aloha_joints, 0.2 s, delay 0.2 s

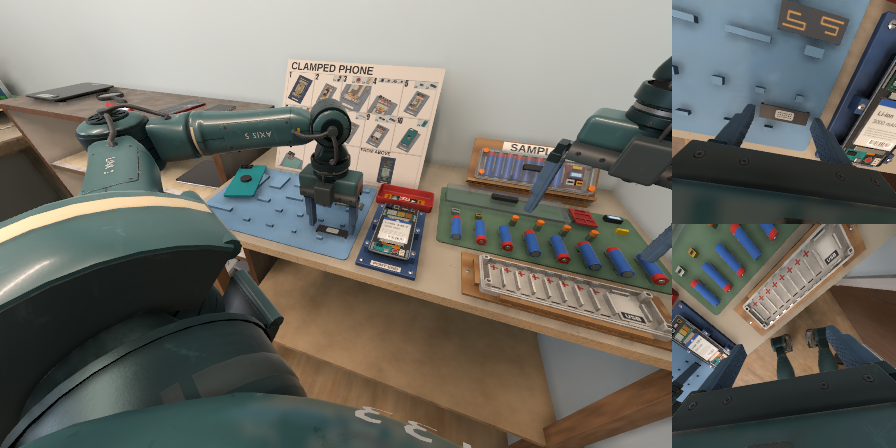R joints 111 3 -90 67 -70 99 -115, 479 38 175, 0 0 -100, 0 -100 0, 110. L joints 98 84 -95 119 -88 92 -117, 360 380 29, 1 0 -100, 47 -88 1, 77. Torso joints 242. Base. Head 48 40. Camera 86 63 380, 51 57 -64, 74 -67 0
[1.717, 1.470, -1.657, 2.077, -1.532, 1.608, -2.042, 0.70, 1.944, 0.044, -1.578, 1.161, -1.229, 1.725, -1.999, 1.00, 0.242, 0.000, 0.000, 0.000, 0.839, 0.699]

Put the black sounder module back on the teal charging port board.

[1.694, 1.471, -1.669, 2.081, -1.551, 1.578, -2.039, 0.70, 1.944, 0.044, -1.578, 1.161, -1.230, 1.725, -1.999, 1.00, 0.242, 0.000, 0.000, 0.000, 0.838, 0.699]
